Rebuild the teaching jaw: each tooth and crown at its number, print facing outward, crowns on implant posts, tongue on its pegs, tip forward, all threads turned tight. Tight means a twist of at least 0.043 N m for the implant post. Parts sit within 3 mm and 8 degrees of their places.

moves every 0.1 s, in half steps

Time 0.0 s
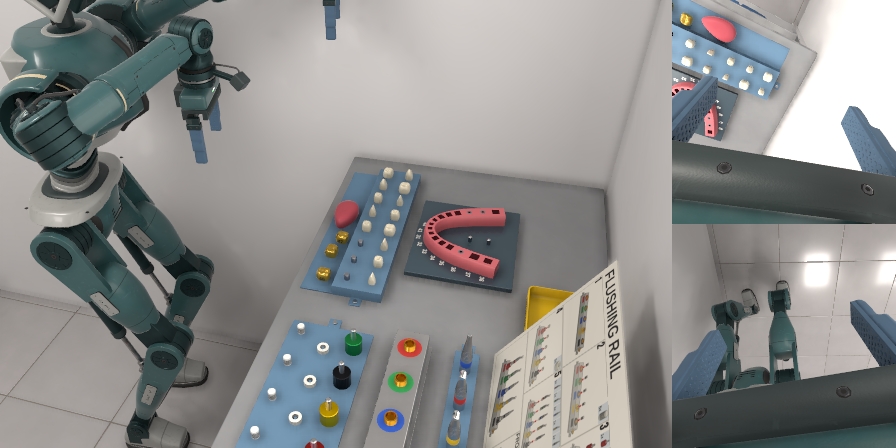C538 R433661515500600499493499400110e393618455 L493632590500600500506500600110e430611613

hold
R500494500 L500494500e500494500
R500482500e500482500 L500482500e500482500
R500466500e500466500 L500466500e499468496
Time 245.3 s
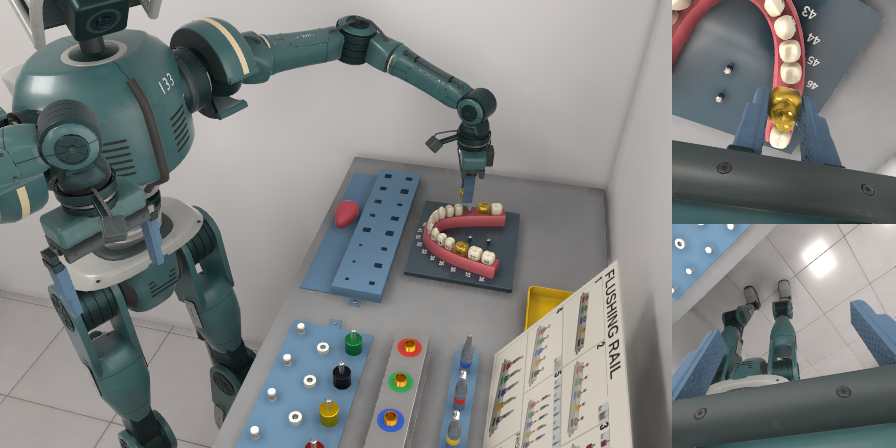C538 R426642398499600500434499425110e357599375 L565710538500600500502500600026e504635577

L516528506502486499500
L501520502
L500506500499500498500
hold
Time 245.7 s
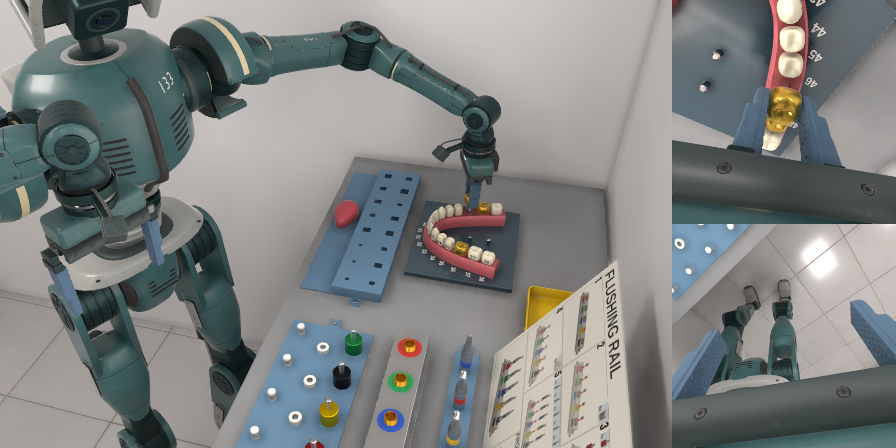C538 R426642398499600500434499425110e357598375 L568713539500600500496500600026e505637575

hold
hold
L498502501
L498504501
L498508501
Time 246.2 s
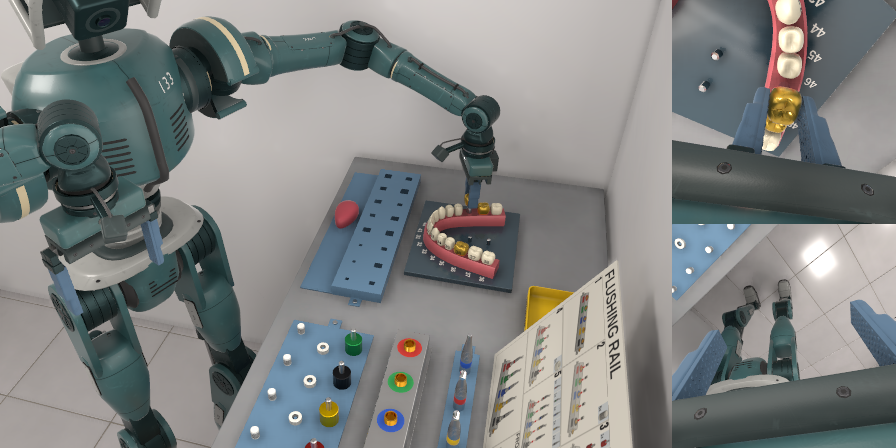C538 R426642398499600500434499425110e357598375 L567714539500600500496500600026e505637576

L500510500
L500512500
L500512500
L500512500
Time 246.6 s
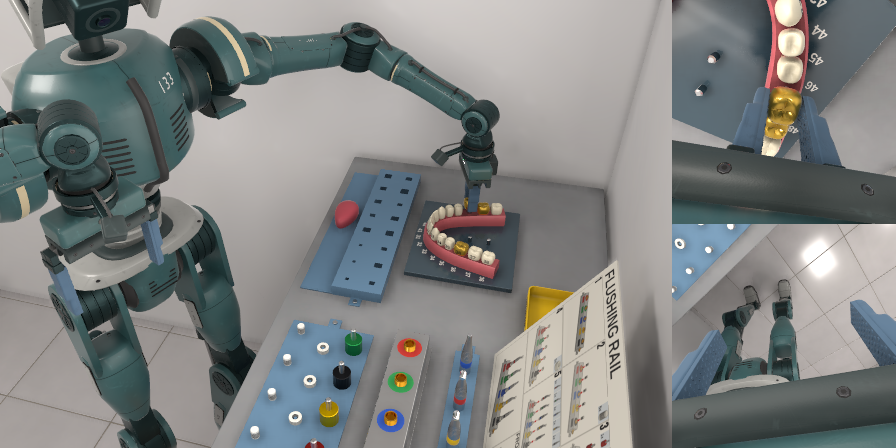C538 R426642398499600500434499425110e357598375 L567716539500600500496500600026e506637575

L500512500
L500512500
L500512500
L500512500
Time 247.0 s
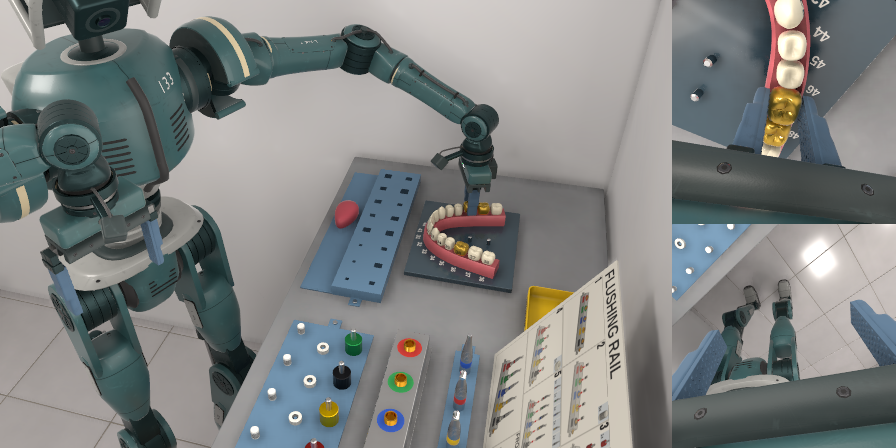C538 R426642398499600500434499425110e357598375 L567719539500600500496500600026e506638574

L500510500
hold
hold
hold
L501500502500500500510
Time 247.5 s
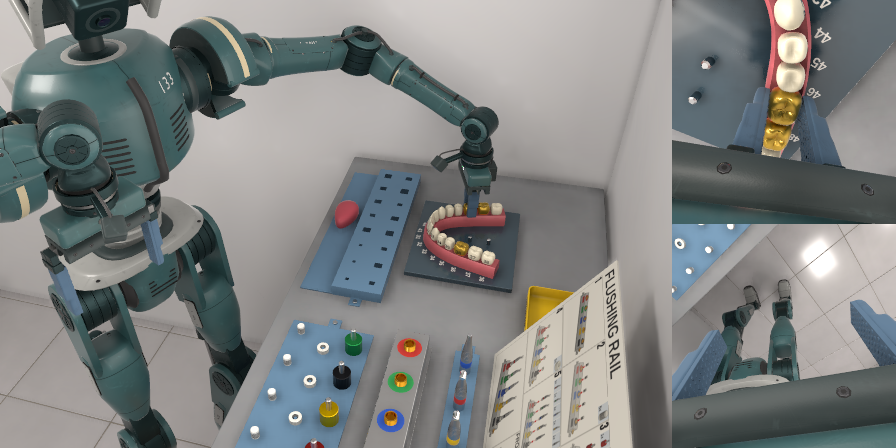C538 R426642398499600500434499425110e357598375 L567720539500600500496500600026e506639574

L501500502500500500507
hold
hold
hold
hold
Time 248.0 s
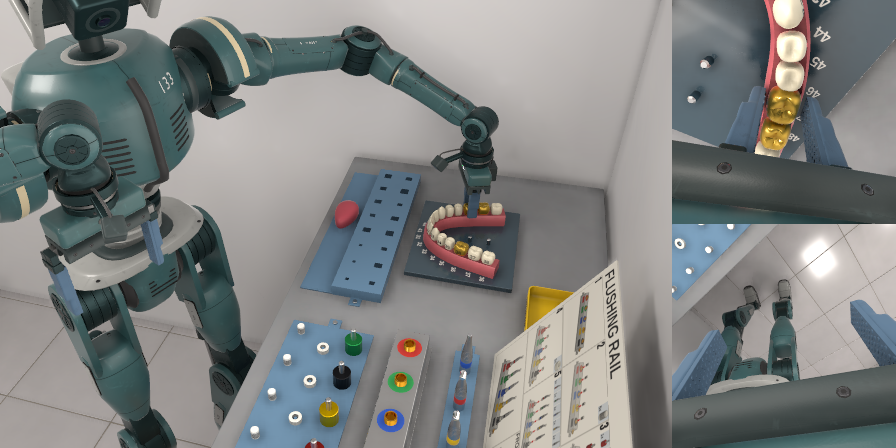C538 R426642398499600500434499425110e357598375 L568720540500600500496500600033e506639574

L500482500
L497466499500500500509
L482450502500502500500
L462446504500506500532
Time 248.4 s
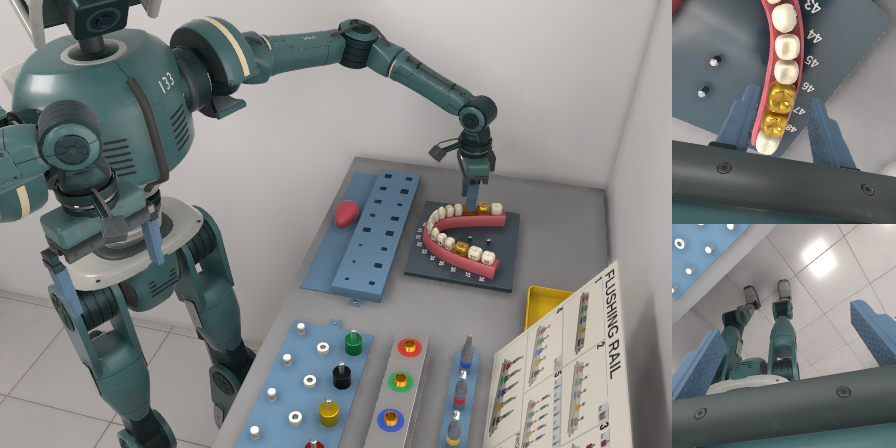C538 R426642398499600500434499425110e357598375 L565712540500600500497500600046e505636577

L429462509500510500500
L400486512500514500540
L385498514501516502537
L383500516499518503531
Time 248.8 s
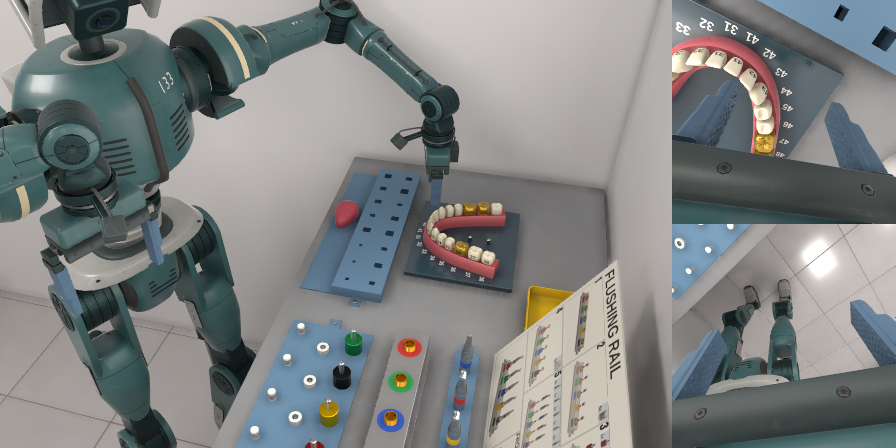C538 R426642398499600500434499425110e357598375 L544709542501600501507499600082e495627589

L383502516498520501500e441460549
L383502516498522501500e441462542
L384502513499522503500
L385506514501520502500
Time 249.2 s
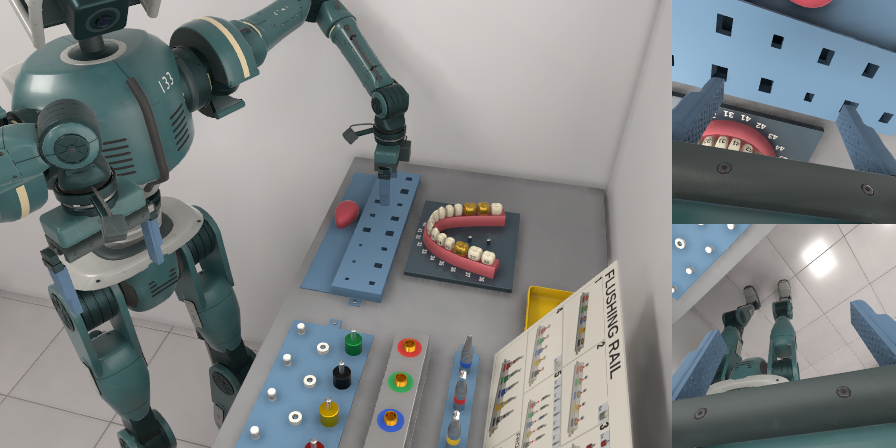C538 R426641398499600500434499425110e357598375 L522709545500600500521500598100e482618598

L391516513501518502500
L402526512500516500500
L426540508498512501500
L451548506499508503500
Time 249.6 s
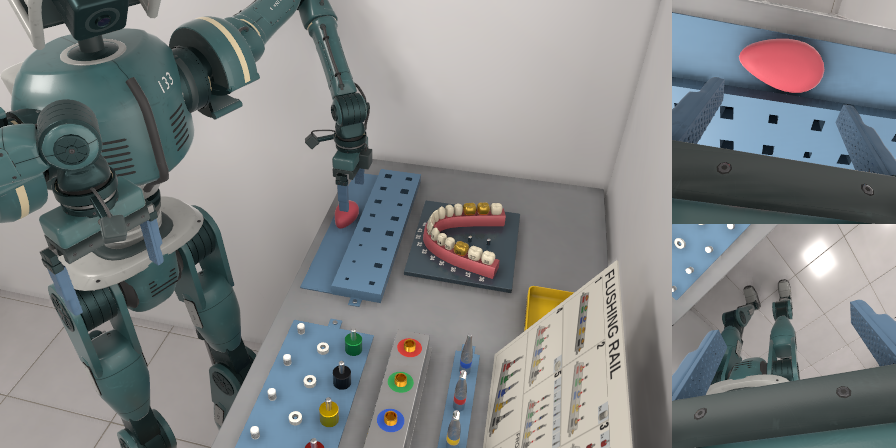C538 R426642398499600500434499425110e357598375 L500716548500600500533500594100e476612601

L475542502
L489532502500502500500
L498516501
hold
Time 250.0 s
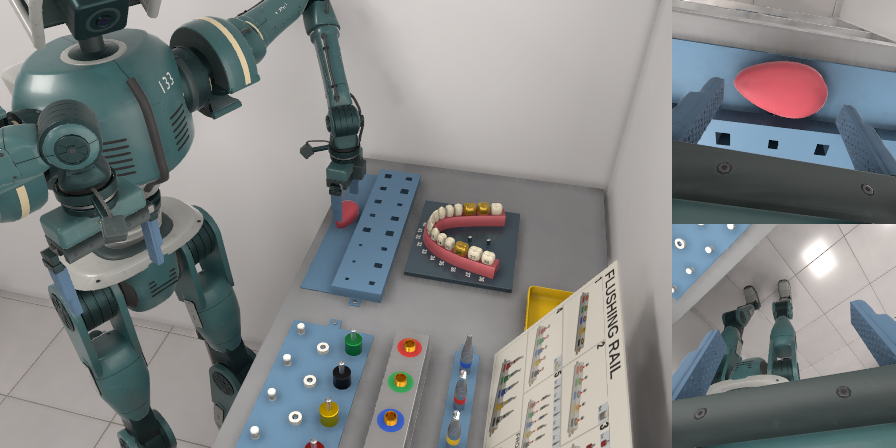C538 R426642398499600500434499425110e357598375 L498721548500600500534500594100e480614599

hold
L500500500
L500502500
L498506497
L495512496
L496520498500498500500
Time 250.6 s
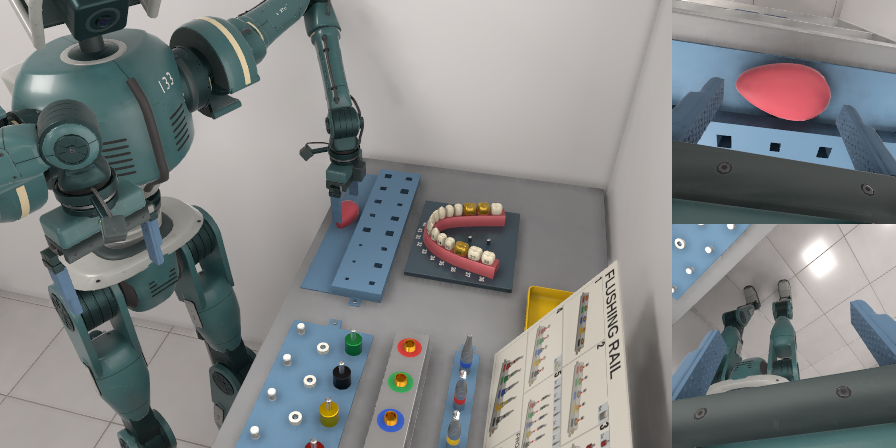C538 R426642398499600500434499425110e357598375 L497723548500600500534500594100e481615599

L500524500
L500522500
L500518500
L500512500
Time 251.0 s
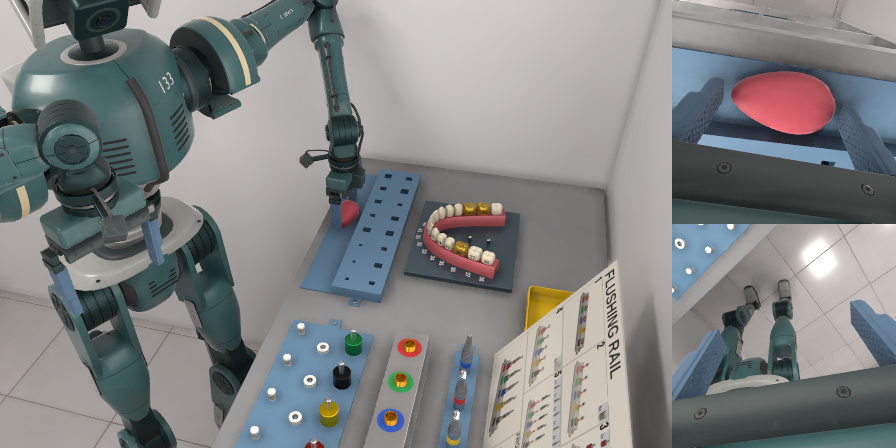C538 R426642398499600500434499425110e357598375 L497727548500600500533500594100e483618597

L500508500
hold
L500502500
L500500500500500500460
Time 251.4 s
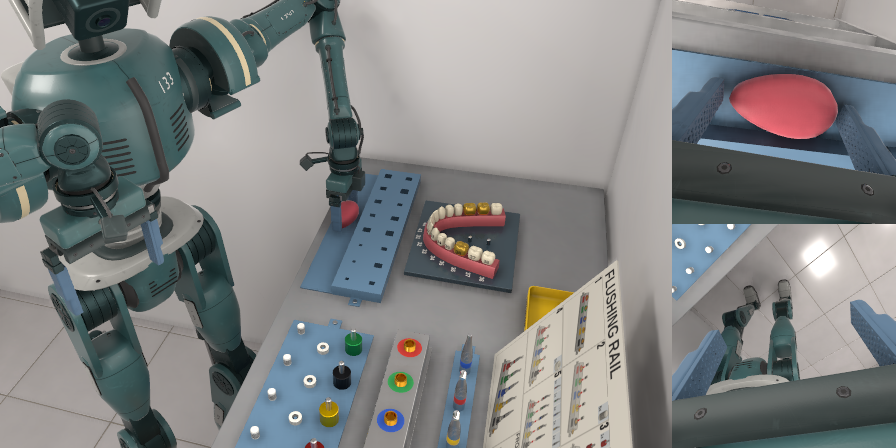C538 R426642398499600500434499425110e357598375 L497728547500600500533500594100e484618597

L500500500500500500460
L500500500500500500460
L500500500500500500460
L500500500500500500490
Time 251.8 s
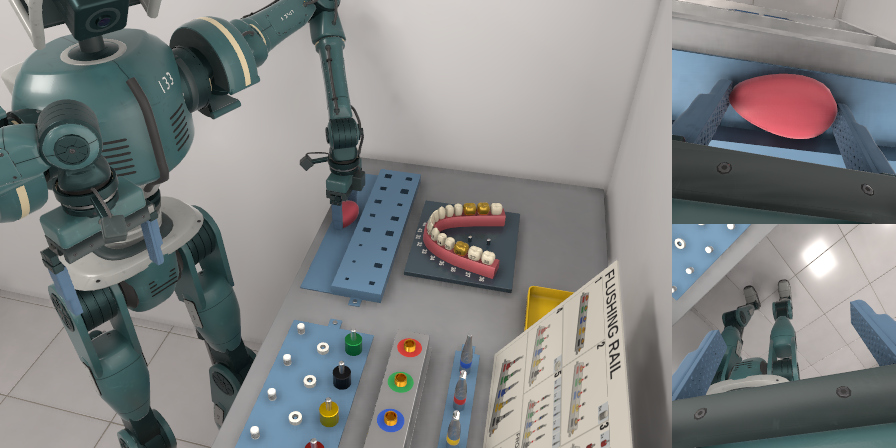C538 R426642398499600500434499425110e357598375 L497728547500600500533500594087e484618597

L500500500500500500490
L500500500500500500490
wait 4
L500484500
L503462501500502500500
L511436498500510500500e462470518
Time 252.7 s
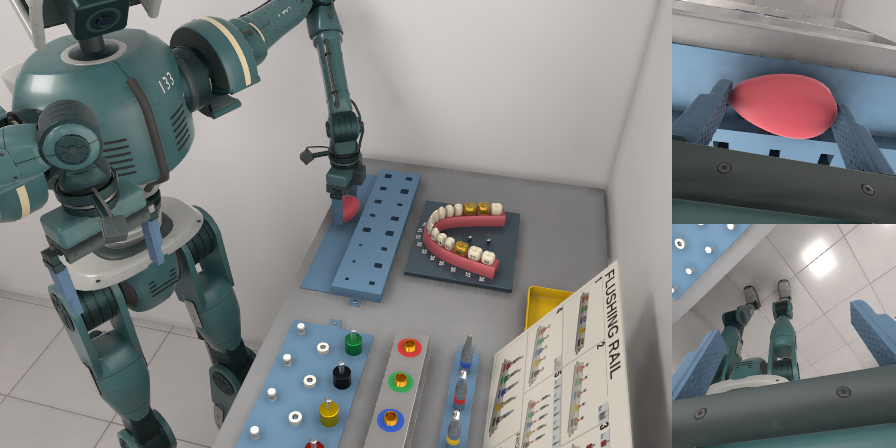C538 R426642398499600500434499425110e357598375 L498723548500600500535500594087e482616598

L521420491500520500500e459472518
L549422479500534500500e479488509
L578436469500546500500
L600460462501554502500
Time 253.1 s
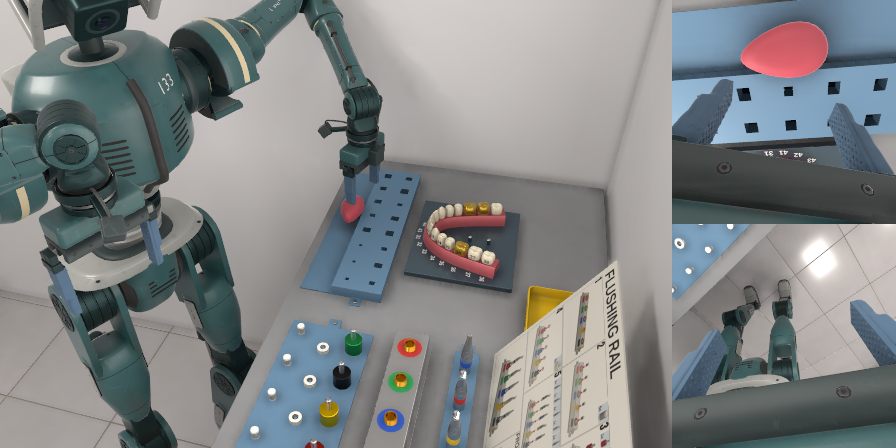C538 R426642398499600500434499425110e357599375 L510708543500600500559500581081e478614600

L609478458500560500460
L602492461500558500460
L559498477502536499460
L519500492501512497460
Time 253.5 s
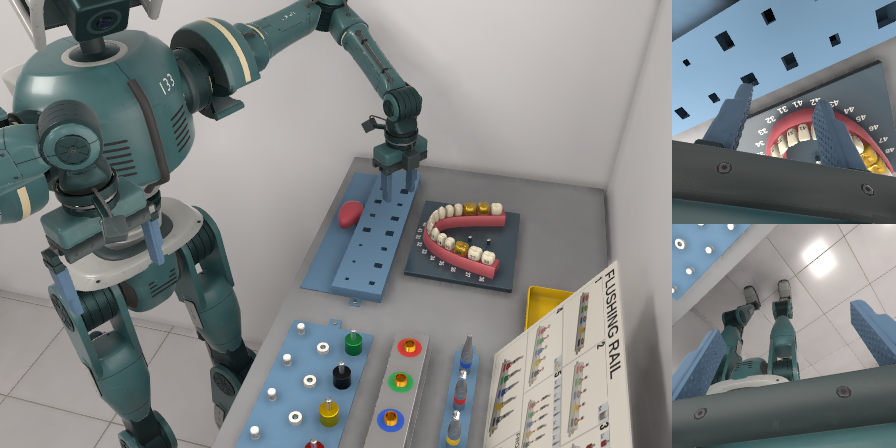C538 R426642398499600500434499425110e357599375 L527706537499600500582501558054e489622594

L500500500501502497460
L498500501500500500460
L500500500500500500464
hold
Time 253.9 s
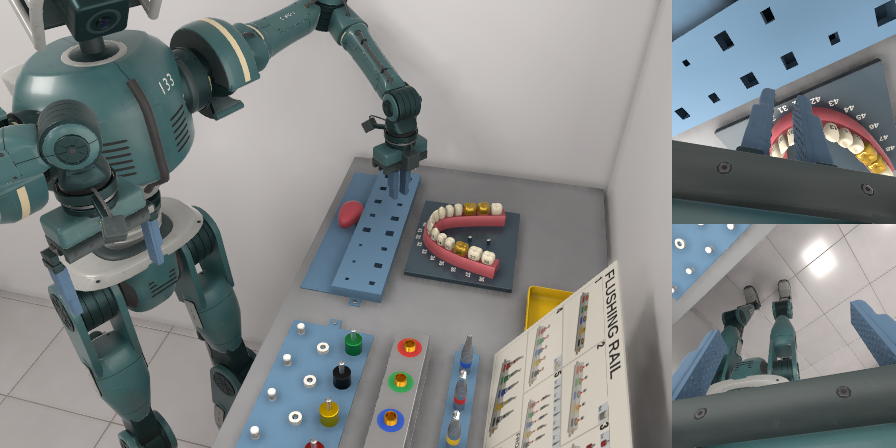C538 R426642398499600500434499425110e357599375 L527706536500600500582500557013e489622594

hold
hold
L487506506500496500540
L472514512500488500540
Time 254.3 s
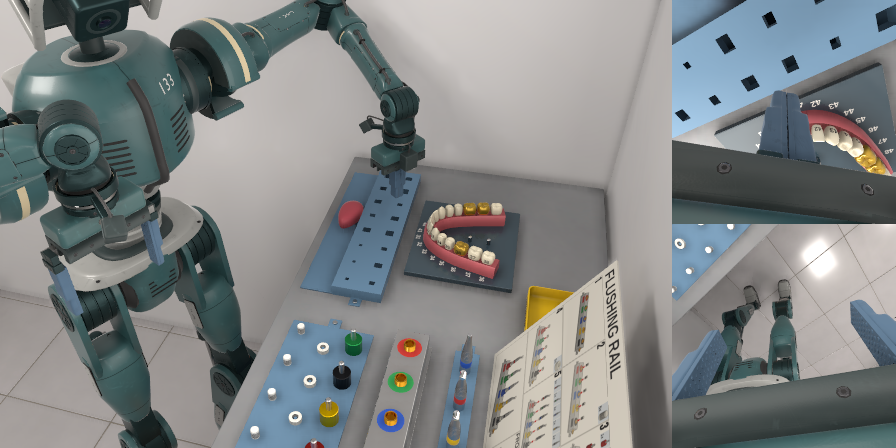C538 R426642398499600500434499425110e357599375 L525707537500600500581500559004e488621595

L452522518500476500540
L436530526500464500540
L425536531500454500540
L423540532500448500540
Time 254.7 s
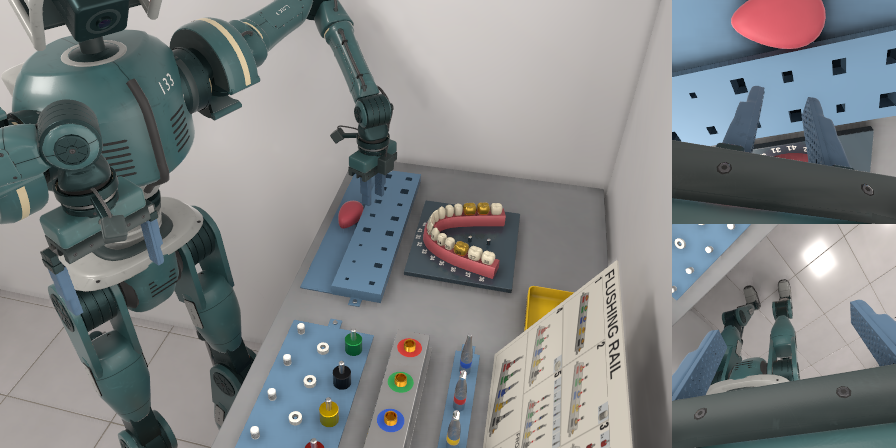C538 R426642398499600500434499425110e357599375 L513712542500600500565500576035e483617597

L434538527498456501540
L447534521498468501540
L464526514500480500540
L477518508500488500538
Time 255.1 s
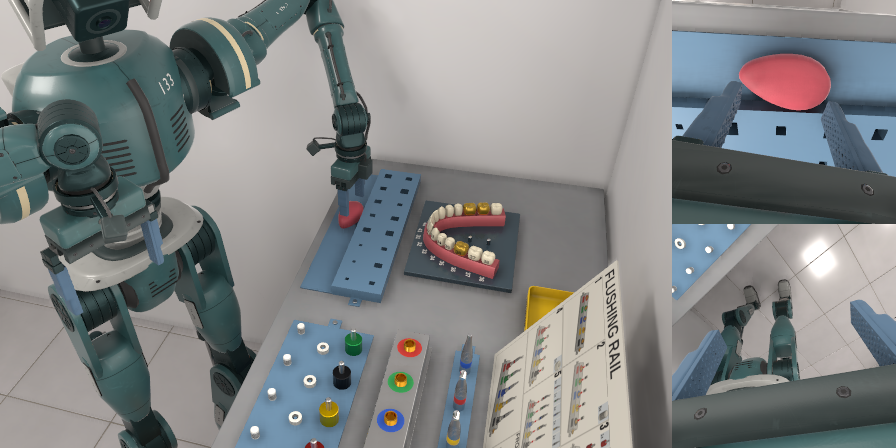C538 R426642398499600500434499425110e357599375 L501720547500600500543500590071e481614598

L489510505
hold
hold
hold
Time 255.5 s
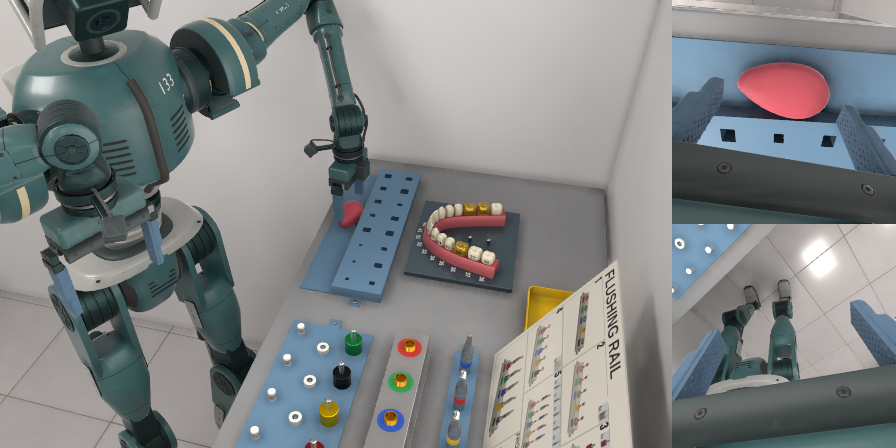C538 R426642398499600500434499425110e357599375 L500721547500600500541500591100e481614598

L500506500
L500514500500502500500
L500522500
L500526500
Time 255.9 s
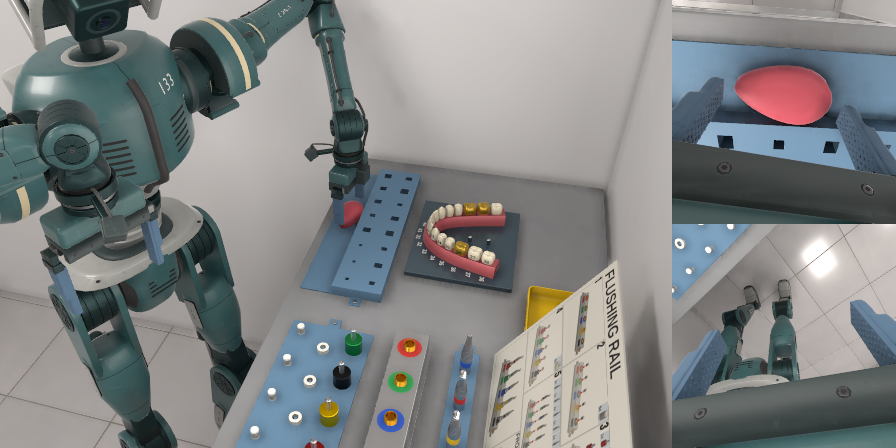C538 R426642398499600500434499425110e357599375 L500724547500600500542500591100e483615597

L498526501500500500497
L498522501
L500514500
L500508500
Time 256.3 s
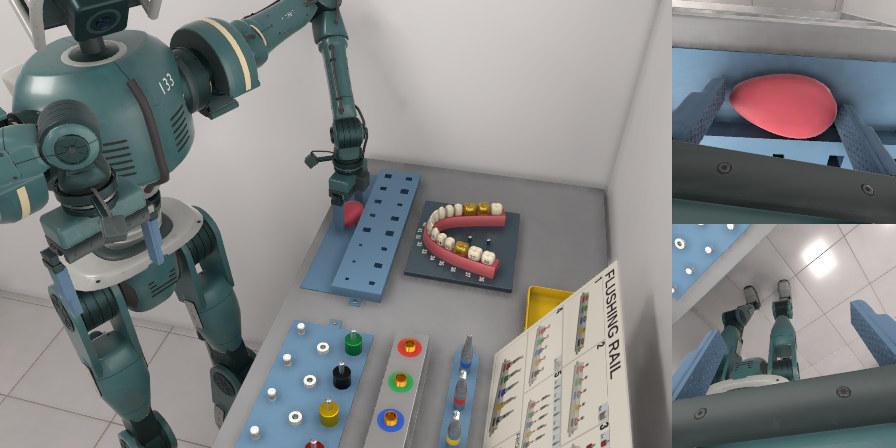C538 R426642398499600500434499425110e357599375 L500728547500600500542500591097e485618596

L500504500
hold
hold
L500500500500500500495
hold
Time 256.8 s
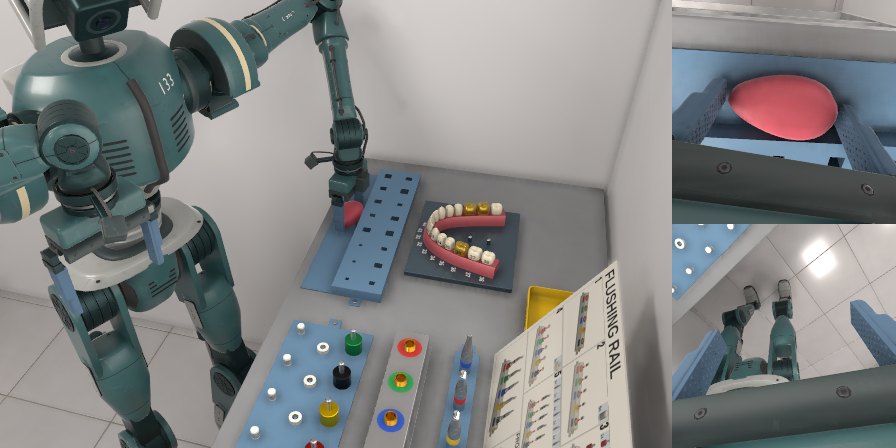C538 R426642398499600500434499425110e357599375 L500729547500600500542500591096e485618596

hold
L500500500500500500495
hold
L500500500500500500495
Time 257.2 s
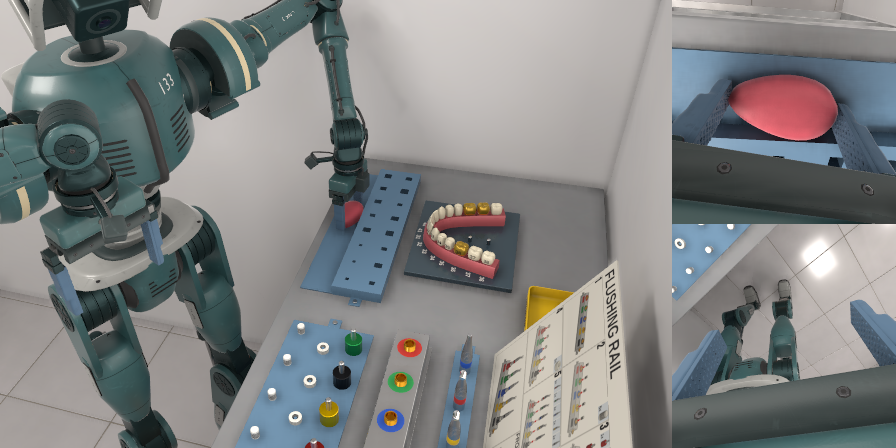C538 R426642398499600500434499425110e357599375 L500729547500600500542500591088e485618596

hold
hold
L500500500500500500505
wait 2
L500490500
L500478500
L500466500
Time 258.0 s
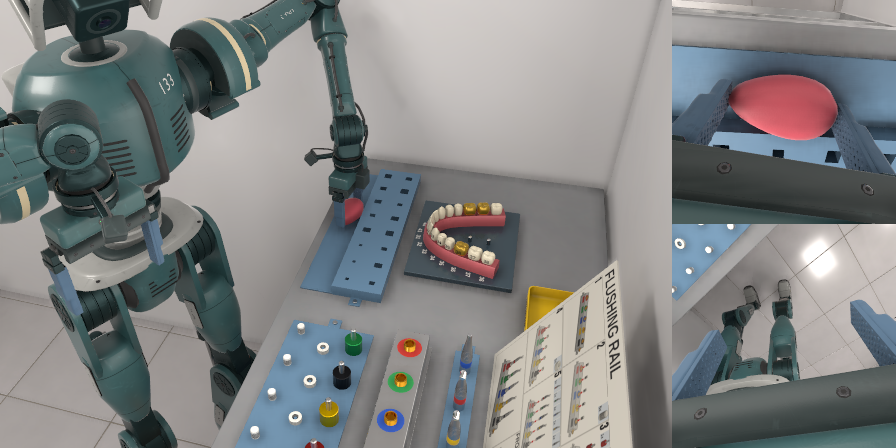C538 R426642398499600500434499425110e357599375 L500727547500600500542500591087e484617597

L500460500e474484512
L500474500
hold
L500500500
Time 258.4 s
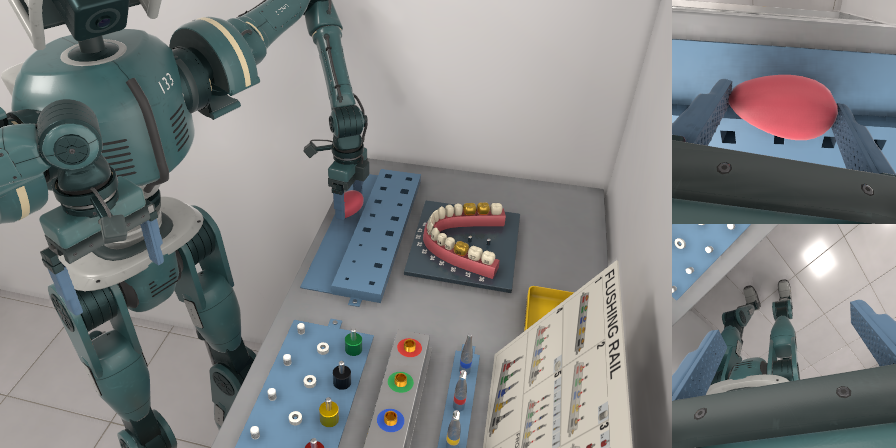C538 R426642398499600500434499425110e357598375 L500721547500600500542500591087e481614599

hold
L500496500
L502482499500504500500
L508464497500510500500
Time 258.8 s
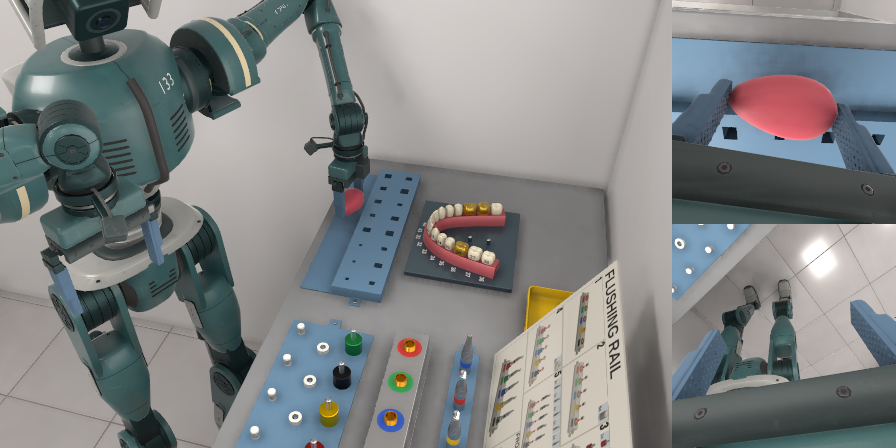C538 R426642398499600500434499425110e357598375 L500720547500600500543500590087e480614599

L528444488500520500500
L553436479501532502500
L583448469501544502500
L603468460500554500500
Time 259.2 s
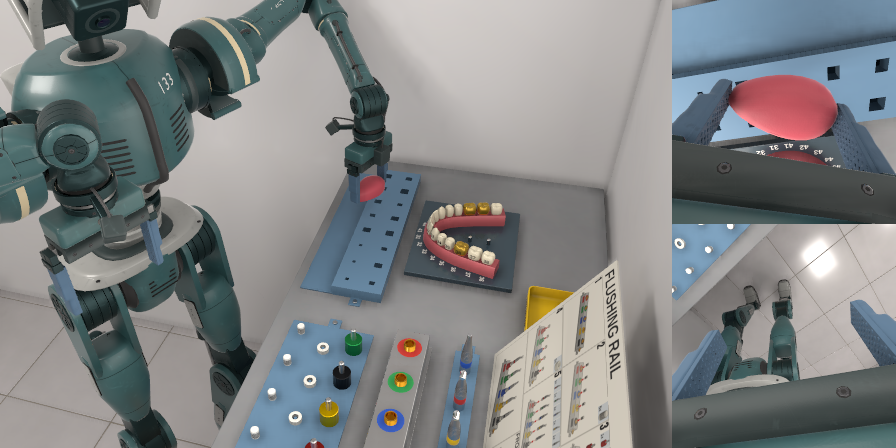C538 R426642398499600500434499425110e357598375 L511708543499600500562500578087e480613599

L613486456500562500500
L616496454502566499500
L616498454501568497500
L614500455499568498500
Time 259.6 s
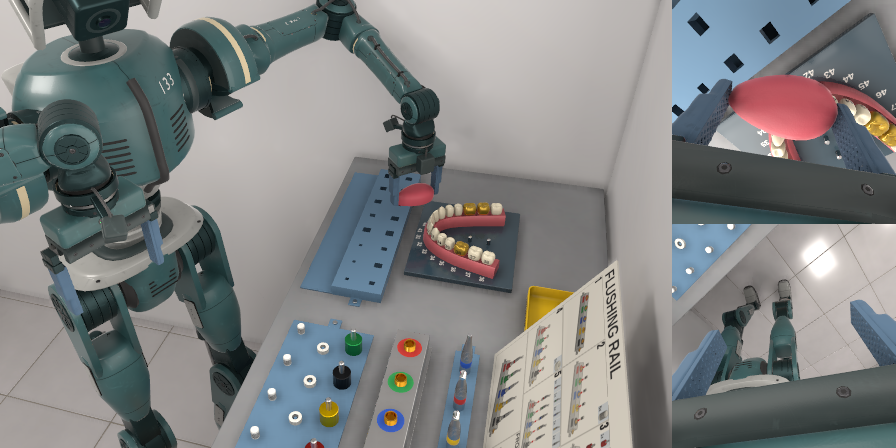C538 R426642398499600500434499425110e357598375 L535706534499600500591501541087e493626590

L615504457499568498500
L615510457501566497500
L609524458502558499500
L598538463502550499500e550546409
